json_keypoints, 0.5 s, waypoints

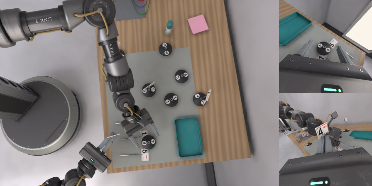R 559 282 148, 1 100 2, 100 -1 -7, 3. L 667 350 55, 77 -28 -57, -34 -94 0, 80. Camera 623 359 1037, -10 12 -99, 78 63 0
{"right": {"points": [557.2, 161.7, 145.4, 547.7, 281.8, 148.6, 570.2, 281.5, 147.1]}, "left": {"points": [574.7, 384.2, 123.8, 650.1, 303.5, 55.2, 684.1, 397.4, 54.9]}}

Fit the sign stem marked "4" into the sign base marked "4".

{"right": {"points": [555.7, 163.8, 152.5, 545.3, 283.7, 151.9, 565.3, 283.8, 151.9]}, "left": {"points": [576.4, 383.1, 119.5, 651.9, 302.5, 50.9, 685.8, 396.5, 50.6]}}
